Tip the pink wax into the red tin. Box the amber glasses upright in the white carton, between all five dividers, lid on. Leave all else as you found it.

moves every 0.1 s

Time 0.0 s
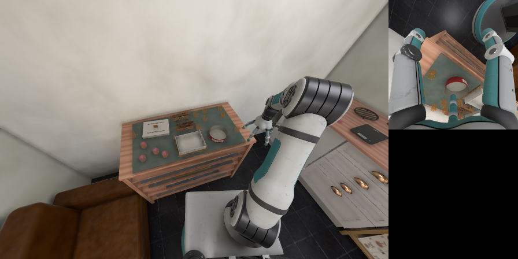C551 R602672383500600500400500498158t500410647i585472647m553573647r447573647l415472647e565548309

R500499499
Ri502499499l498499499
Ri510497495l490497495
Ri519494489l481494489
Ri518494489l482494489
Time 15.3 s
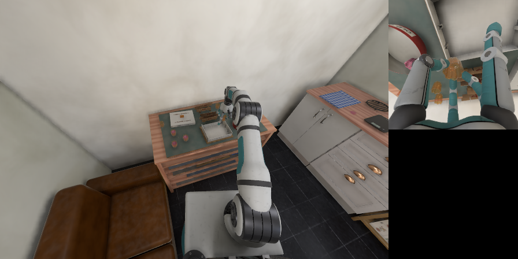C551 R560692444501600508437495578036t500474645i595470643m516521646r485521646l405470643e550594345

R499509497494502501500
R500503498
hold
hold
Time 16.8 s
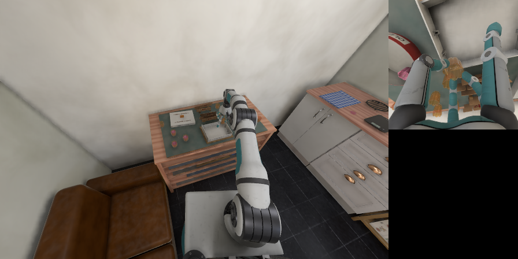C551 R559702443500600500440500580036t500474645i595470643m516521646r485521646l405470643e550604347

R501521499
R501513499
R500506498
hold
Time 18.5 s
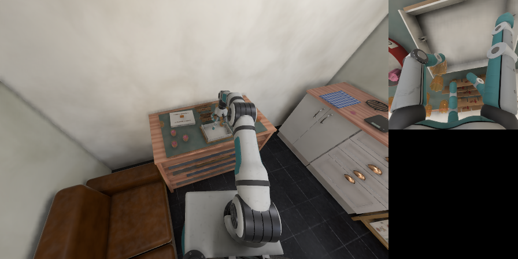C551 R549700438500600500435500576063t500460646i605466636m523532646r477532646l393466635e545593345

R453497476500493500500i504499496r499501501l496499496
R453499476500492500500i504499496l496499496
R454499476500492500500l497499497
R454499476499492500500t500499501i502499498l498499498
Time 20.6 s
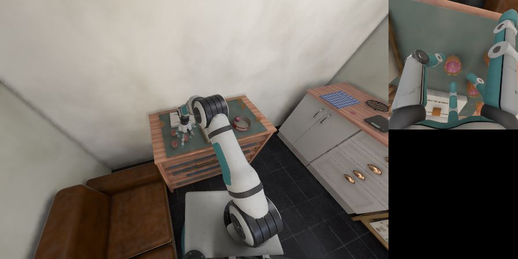C551 R480706404500600500411500545060t500462647i609464632m523531647r478531647l390465632e511577333

R501509499t500511500m493491500r507490500
R501507499t500511499m493490499r507490499
R501504499t500506499m496494499r504495499
R501502499t500500499m496495499r501499499
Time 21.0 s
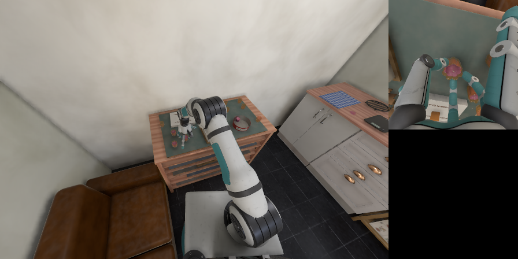C551 R480709404500600500410500545040t500472647i611464631m516522647r484523647l390465632e510579334

Rt500505498m498498499r503496498
R501501499t500511496i499500501m495494497r506491496l500500499
R501501499t500518492i496501503m493490494r509487493l503501502
Rt500518492i493502506m492489494r509486493l505501504
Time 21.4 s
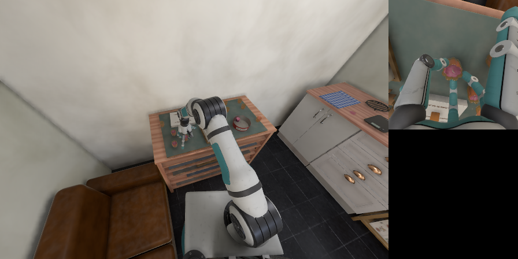C551 R480709405500600500410500545037t500473647i610464632m515521646r484522647l393466634e510579334

R501498499i493502505m492489494l505501504
R503492499502500501500t500517492i494502505l503501502
R504484500504500502500t500514493i494502505m493491495r508487494l502501502
R507470501507499503500t500512495i494502504m495493496r506489495
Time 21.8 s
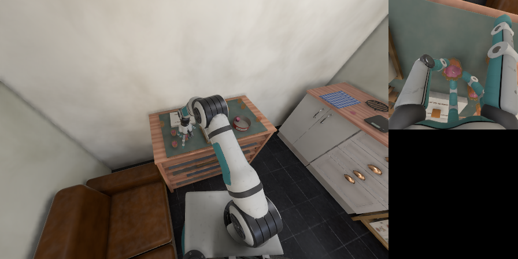C551 R480708404499600502410498545037t500474646i603466637m515521646r484522647l399467639e512576332

R512459502510498504500i497502502l503501502
R523457506514498504500t500514494i498501501m494491496r507488494
R535464511516498504500t500515492i497501502m493490495r508487493
R544476515517498503500t500517491i496501502m492489494r509485492l502500501
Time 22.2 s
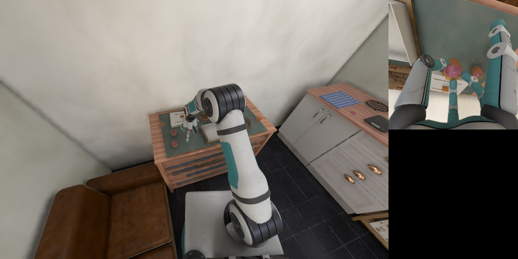C551 R490690409492597523410483540037t500474647i598468641m515521646r484522647l401468641e520560323

R549486518517498501500i496501502
R551492519516498500500l502501501
R551493519517499499500t500516492i497501502l502501501
R551494518517499497500
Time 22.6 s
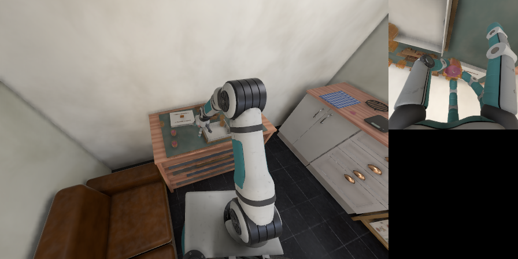C551 R508686417491590543409475533037t500474646i594469643m515521646r484522647l404469642e530554321

R551494518517499496500i497501501l503501501
R552494519517500495500i499500500l503501501
R554494519516501494500l503501502
R554494519516501493500i498501501l504501502
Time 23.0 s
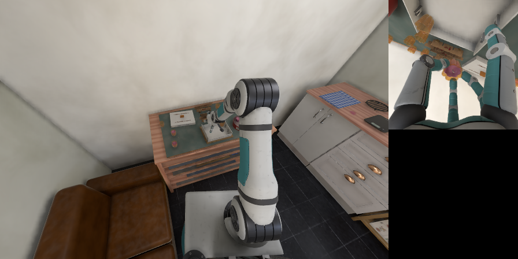C551 R533683427497574567407474525037t500474646i591470644m515521646r484522647l407470643e539555323

R552495519516501492500
R551495519516502491500l502500500
R550494519516503491500l501500500
R550495519516503490500
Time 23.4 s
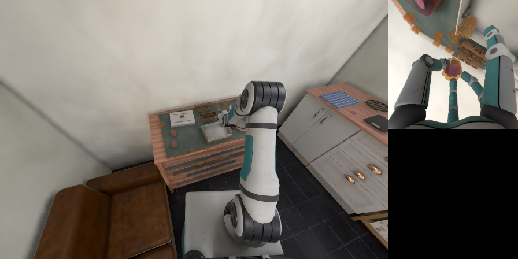C551 R553680435505559581404480521037t500474646i589471645m515521646r484522647l411471645e547560327

R550495519515503489500
R550495519515503489500
R550494520515504489500
R550495520514504488500
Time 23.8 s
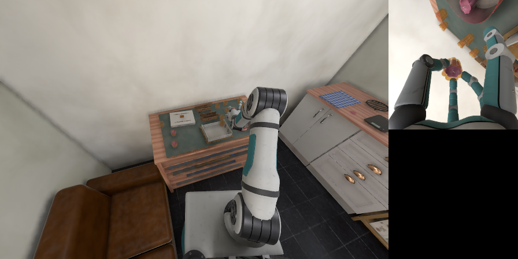C551 R579677445519534592403492522037t500474646i589471645m515521646r484522647l411471645e556570333

R549496519514505488500
R548498519516505487500
R545500518518505486500
R535505514520504487500
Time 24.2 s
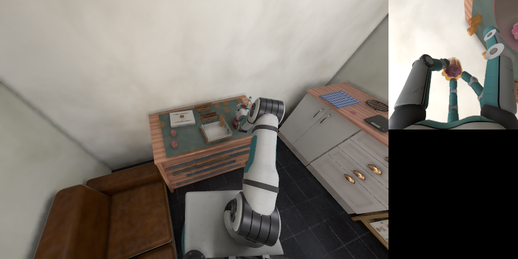C551 R598676453528511595404505528037t500474646i589471645m515521646r484522647l411471645e565587340

R523509509521503488500
R511512504520502489500
R503513501518501491500
R499510499513501493500
